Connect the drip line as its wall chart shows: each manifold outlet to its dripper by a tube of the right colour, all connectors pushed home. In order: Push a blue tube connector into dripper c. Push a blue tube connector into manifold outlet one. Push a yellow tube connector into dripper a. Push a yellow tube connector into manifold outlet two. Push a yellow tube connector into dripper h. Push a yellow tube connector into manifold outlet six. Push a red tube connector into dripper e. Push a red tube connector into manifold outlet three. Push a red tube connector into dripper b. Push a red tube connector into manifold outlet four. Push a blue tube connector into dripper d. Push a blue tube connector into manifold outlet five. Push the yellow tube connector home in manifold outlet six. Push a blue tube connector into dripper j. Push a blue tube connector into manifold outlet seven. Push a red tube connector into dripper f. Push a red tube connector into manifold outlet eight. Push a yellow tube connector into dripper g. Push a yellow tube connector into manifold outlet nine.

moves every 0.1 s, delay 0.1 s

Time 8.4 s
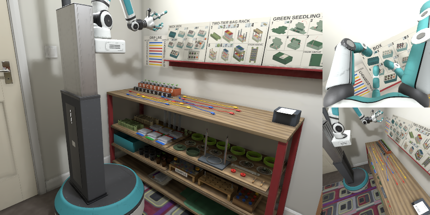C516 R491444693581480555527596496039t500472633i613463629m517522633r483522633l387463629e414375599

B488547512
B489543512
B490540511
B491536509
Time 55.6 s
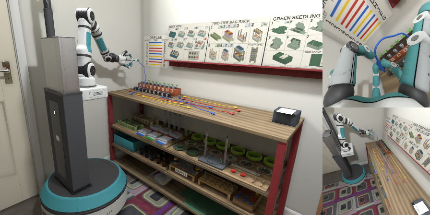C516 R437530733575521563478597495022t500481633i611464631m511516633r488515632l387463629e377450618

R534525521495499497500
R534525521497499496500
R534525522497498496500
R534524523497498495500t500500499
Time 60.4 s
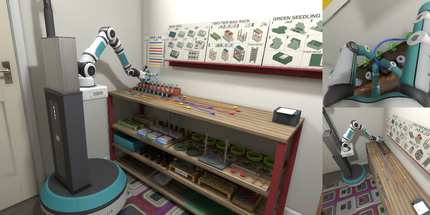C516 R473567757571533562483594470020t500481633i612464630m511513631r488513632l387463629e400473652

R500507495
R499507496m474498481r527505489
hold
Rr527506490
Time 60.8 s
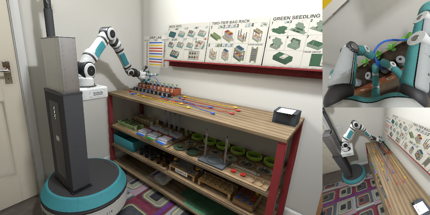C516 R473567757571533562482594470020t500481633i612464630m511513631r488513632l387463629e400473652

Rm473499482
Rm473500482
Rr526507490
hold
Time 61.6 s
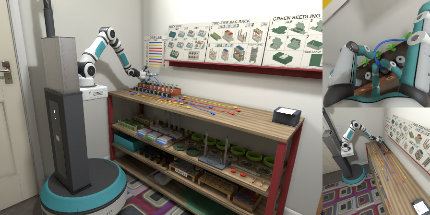C516 R473567757571533562482594470020t500481633i612464630m511513631r488513632l387463629e400473652

Rt500499501m474503484r525509492
R499505496t500495501i500500499m477507485r523513492
R499504496t500490501m479510486r520517493
R499503496t500486500i501500499m482514487r517520493
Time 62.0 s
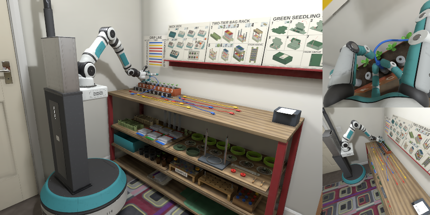C516 R473567757571533562482594470022t500480633i613463629m511514631r488514631l387463629e400472652

R499502496i504499496m483514490r515521495
R499503496t500496499i504499496m485512491r515518496
Rt500501500m485511493r515516497
R498506494i503499497m487509494r515515497
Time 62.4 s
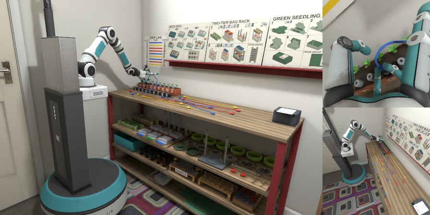C516 R474565758571533562482594470045t500467632i611464631m511526627r487527629l387463629e399472652

Rm487508496r515513498
R498507493m488506497r514512499
Rm489506498r513511499
Ri502499498m490505499r513510500
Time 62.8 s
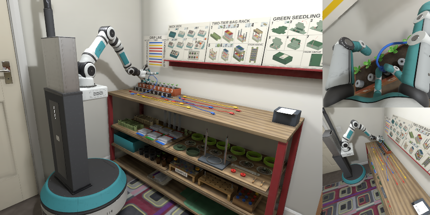C516 R474564758571533562482594470048t500469633i612464630m511529629r487530631l387463629e399471651

R498508494r512509499
Rm491504500r511508500
R499507495499499501500i500500499m492504499
Rm493504500r510507499
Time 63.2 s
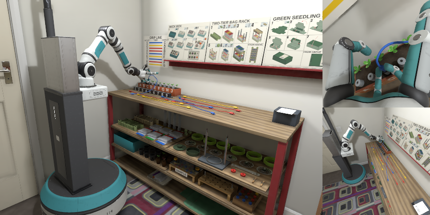C516 R473564757571533562482594470047t500469633i613463629m512529631r487530632l387463629e399471651

R500507495m494503500r509507499
Ri502499498m495503500r508507499
Ri502499498m496502500r507506499
Rr506506499
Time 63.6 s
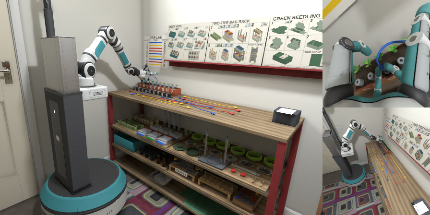C516 R473565757571534562482594470047t500469633i609465632m512529632r487529633l387463629e399471651

Ri504499496m497501500
Ri504499496m498501500r505506499
Rm499500500r504505500
Rm499500500r504503500
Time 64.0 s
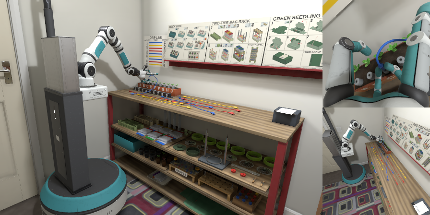C516 R473566757570534562482593470048t500469633i610464632m513529633r486530633l387463629e399471651

Ri503499497m500499500r503502500
hold
Ri504499496m501499500r502501500
Rm501499499r502500499
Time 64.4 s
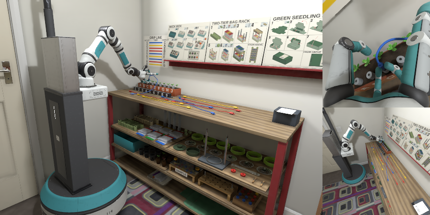C516 R473566757570534562481593469048t500469633i610464631m514528633r486530633l387463629e399471651

Rm502499499r501499499
Rm503498500r501498499
Rm504498500r500498499
Rr500498499
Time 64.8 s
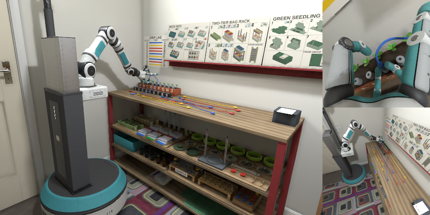C516 R473566757570534562481593469047t500469633i611464631m516527632r485529633l387463629e399471651

Rr500497499
Rr499497499
hold
R501499498500501501500r497498500
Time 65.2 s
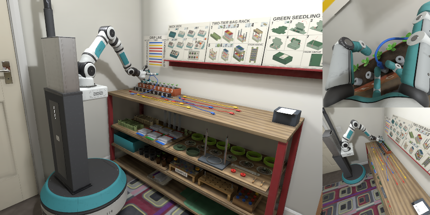C516 R473566756570534562481593469046t500469633i611464631m518525632r484526632l387463629e399471651

R502497499498501504500r498499501
R503494499497502509500
R504491499495503513500
R503490500495503513500t500502500i502499498m498498500r502498500
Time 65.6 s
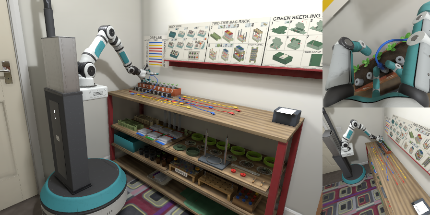C516 R474565756568543559472590467046t500469633i611464631m519525632r482525633l387463629e399469648

R502492500496502510500t500505500m497496500r503496500
R501496499498501507500t500508500r503496500
Rm497496500r503496500
R501500498t500504500m497496500r503496500
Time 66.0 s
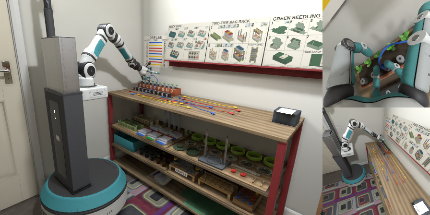C516 R475562757563554555459584464036t500475633i612464630m516522632r485522633l387463629e398467647

Rt500500499m500499500r500499500
R500502497t500504498i499500500m498498499r502497498l502501502
R500503497t500501500i501500499m499498500r501499500l499500500
R500503497t500502499i501500499m498497499r502497499l501500501
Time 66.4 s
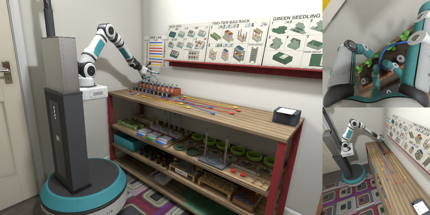C516 R475562757563555555459584464029t500479632i610464632m514519632r487519632l388464630e399467647

R500505497t500499501i503499497m500500501r500500501l500500499
R499507497t500503501m498498501r502498501
R499507497m497497501r502497501
R499507497t500504500m497496500r503496500
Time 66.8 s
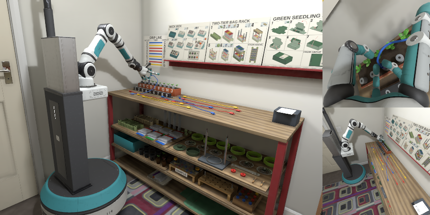C516 R474564757563555555459584464027t500479632i610464632m513518633r488517633l390464632e399468647

R499507497t500505500m497495500r503496500
R499508497t500504498m497497498r503498498l497499497
R499509498t500509493i499500500m493494494r506494494l499500499
R500510498t500511491i496501503m492493493r508493493l503501502
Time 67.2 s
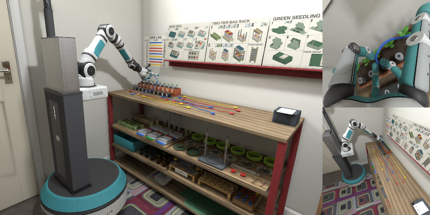C516 R474566756563554555459584464013t500485632i610464632m511510631r489510631l392465633e399469648

R500510498t500507496i494502505m493497497r507497497l505502504
R500511497t500500501i495502504m496501501r504502502l505502504
R499512498t500499502i497501502m496503502l503501502
R500513498t500499502r503506504
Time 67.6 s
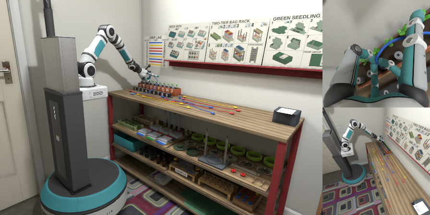C516 R474568756563554555459584464004t500490629i601467639m510504627r491502626l400468640e399470649

R500513498m496506504r502507505
R500512498t500500501i503499498m497507504l497499497
Rt500500501i506498496m497507505r502509506l494498496
Rt500499501i507498495l492497494
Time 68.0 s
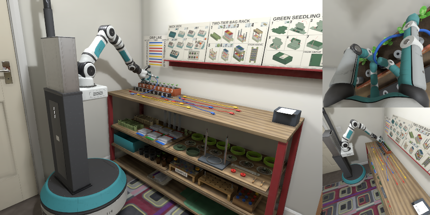C516 R473569756563554555459584464004t500489631i598468641m510502627r491501626l404469642e400470650

Ri507498495m497508505l491497493
Ri506498495l492497494
Rt500499501i504499497m500507505r499508506l495498496
R500506497t500493501i505498496m503512505r496513506
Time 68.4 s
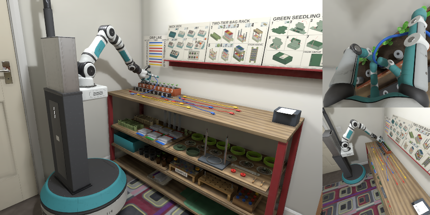C516 R473569756563554555459584464005t500488632i606466636m510502627r491501626l397467638e400470650

R500503497t500486501i506498495m506516505r494516506l496499497
R501500498t500485501m506516504r494519505l490497491
R501498498t500490500i504499496m505516503r495518504l491497492
R500495498m503509501r495514502
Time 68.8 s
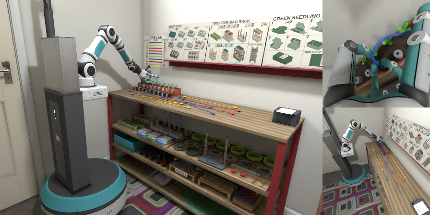C516 R473569756563555555459584464028t500475633i611464631m515515632r485514631l393465635e400470649

R500496497m501505501r498506501
R500497498m500501500r500501500
R499497497r501498500
R497497495
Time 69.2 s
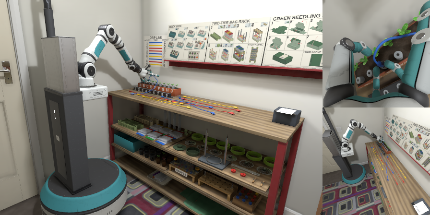C516 R473567756563555555459584464044t500471633i613464629m517524633r482525633l388464630e399469648

R494497492
R491495489
R487493485
R482492479
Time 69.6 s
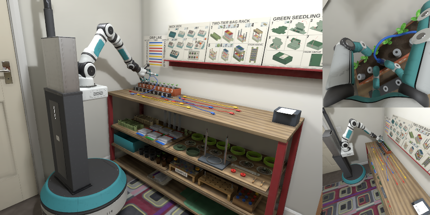C516 R470565753563555555459584464043t500471633i613464629m517524633r483524633l388463630e396465645

R478490474
R475487469
R473486466
R472485465
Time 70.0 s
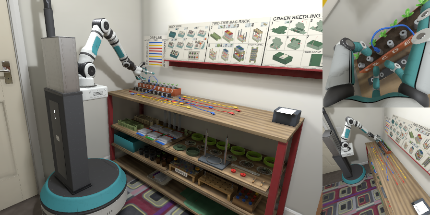C516 R459560742563554555459584464043t500471633i613464629m517524633r483524633l388463630e389457633

R474487467498502502500
R477491469496504504500
R481496472493506506500
R485502474491508507500
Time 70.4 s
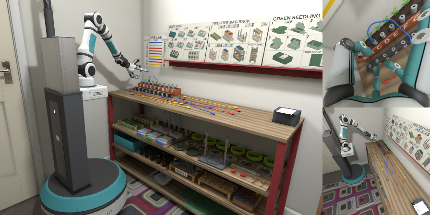C516 R448554729563558551455581463043t500471633i613464629m517524633r483524633l388463630e382451621

R487507476490508509500t500501500
R488510477489508511500m499499500r501499500
R489512478488508513500t500501500
R489514478487508515500
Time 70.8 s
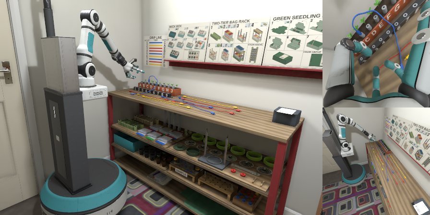C516 R442557719559573534440568458041t500471633i613464629m517523633r483523633l388463630e380450618

R490515479487509517500
R491516480487509519500
R493516483487508522500
R495516486489507524500
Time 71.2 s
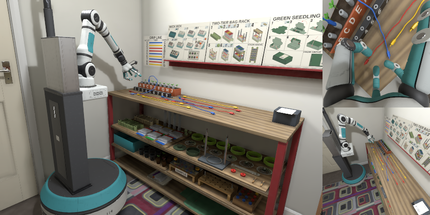C516 R437564709540591512420542457040t500472633i613464629m516523633r484523633l388463630e383451621

R497514489492506523500
R498511492495505521500
R499507495498503516500
R500504497499502510500
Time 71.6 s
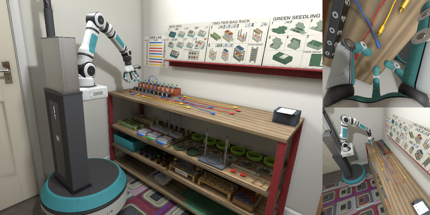C516 R434570705510600501408509462040t500472633i613464629m516523633r484523633l388463630e389454626

hold
hold
hold
R502506499500499500500
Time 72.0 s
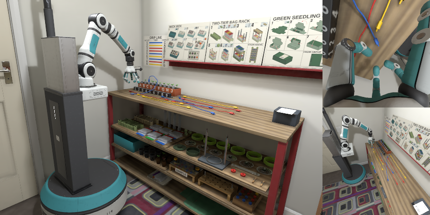C516 R434570705504600500407504463040t500472633i613464629m516523633r484523633l388463630e390454627

R504512499500498500500
R506520500500497500500
R508526501500496500500
R509529501500495500500
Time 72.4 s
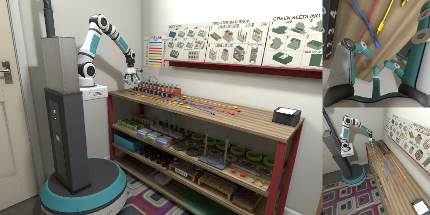C516 R436577705504600500409503459040t500472633i613464629m516523633r484523633l388463630e393457632

R509528501501495500500
R507522500501497500500
R504514500500498500500
R502507499
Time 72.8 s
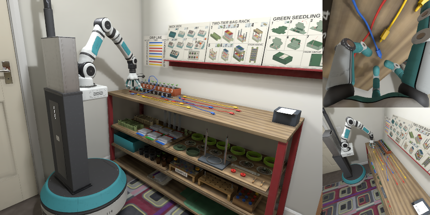C516 R439587706503600500411503454040t500472633i613464629m516523633r484523633l388463630e397460636

hold
hold
hold
R503503500500500501500
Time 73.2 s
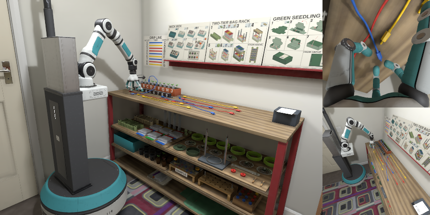C516 R439588706503600500412503453040t500472633i613464629m516523633r484523633l388463630e397461637

R506508501500500503500
R508514501500500504500
R508517501500500504500
R506516500
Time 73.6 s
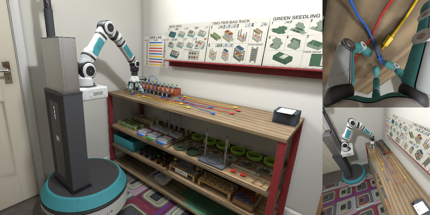C516 R442593707499600500412499453040t500472633i613464629m516523633r484523633l388463630e400463639

R503513499
R501508499
R500504499
hold
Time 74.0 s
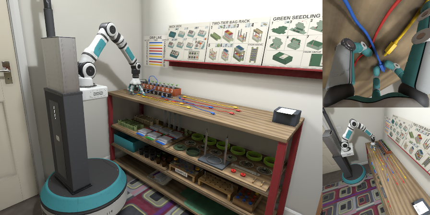C516 R443597708498600500412498453040t500472632i613464629m516523633r484523633l388463630e403466642

hold
R500502498500500501500t500501500m499498500r501498500
Rt500505500m497496500r503496500
Rm497496500r503496500
Rm497496500r503496500
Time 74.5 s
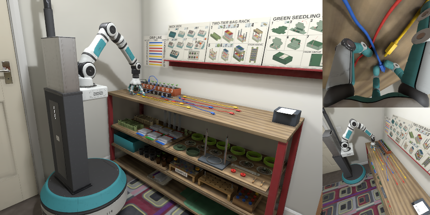C516 R443597708498600500411498454035t500475632i613464629m515520633r485520633l388463630e404466642

Rt500504501m500500499r503496500
Rm500501500
Rt500504500
R499502498t500502498i499500501m497496498r503498498l501500500
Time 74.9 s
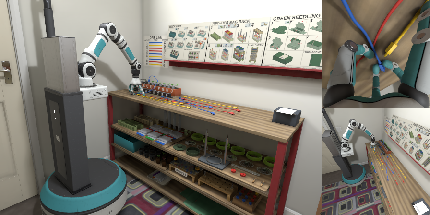C516 R443597708498600500411498454029t500479633i613464629m515519633r487517633l388463630e404466642

Rt500502498i496501504m496495498r503497498l502501502
Ri495501505r503497498l502501502
Ri494502505l501500501
Rt500501500i496501504l501500501
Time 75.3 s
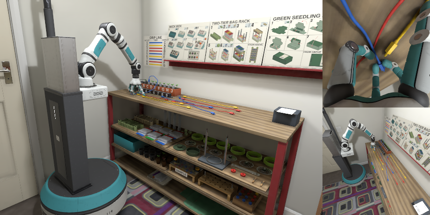C516 R443597708498600500412498453024t500481631i612463630m514516632r488514632l391465633e403466642

Rt500502499i496501504m496498498
Rt500503499i496502504m496497498r503499499l502501502
Ri494502505m495497497r504498498l503501503
Rt500503499i493503506m495496497l504501503
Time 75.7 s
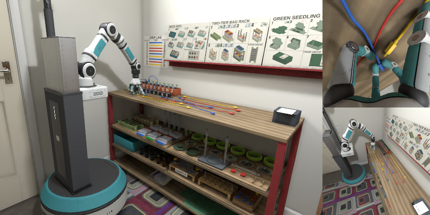C516 R443597707498600499412498453021t500483630i611464631m514515632r488513631l392465634e403466642

Rt500498502i502500498m497500500r501503501l495499496
Rt500497503m497501501r501504502l494498494
R499501499t500496504i502499498m496501501r501505502l493498494
R499498498i502499498r502505502
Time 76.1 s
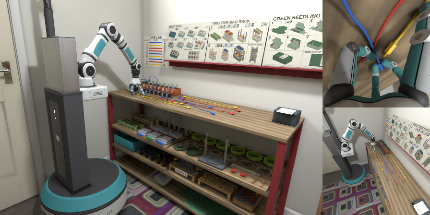C516 R443597708498600500412498453021t500482632i613464629m514515633r488513632l390464632e403466642

R499495498i501500499
R500487498i499500500m495500499r503503501l498499498
R501479499t500499500i499500501m495499498
R501475499m495498497r504502499
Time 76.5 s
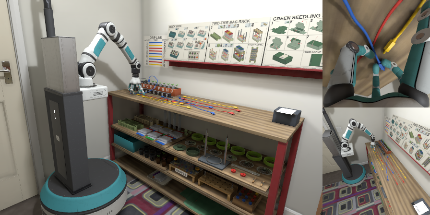C516 R443593707497600500412498453026t500480634i613463629m513517635r487516634l388464630e402464640

R500475499t500500499r504501499
R500481498t500501499m495497496r504501498
R500487498t500501499r505501498
Rt500501499m494497496r505500498
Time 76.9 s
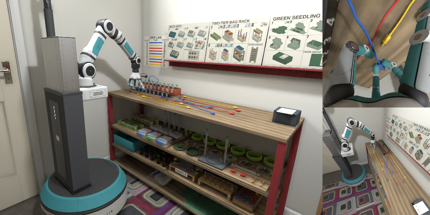C516 R443584707497600500412498453026t500480634i613463629m512517634r487517634l387463629e399461636

Rm494497496r506500498
R500501499t500502499
R500500499m494496495
Rm493496495r507499498
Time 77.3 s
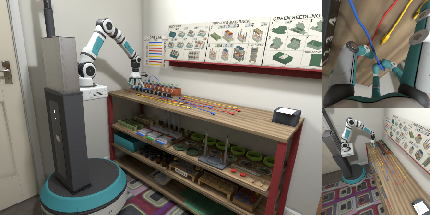C516 R443583707497600500412498453025t500480633i613463629m513517634r487517633l387463629e399461636

hold
R500499499500500499500m493496495
R500495503501500496500r507499497
R498489508503499491500m492496494
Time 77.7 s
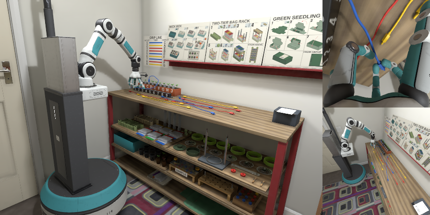C516 R443582708499600500411499454024t500481633i613463629m513516634r487516633l387463629e398460636

R496481515505498484500t500502499r508499497
R494474521508497479500m491496494r508499497
R491471529511495477500
R489472536512495477500
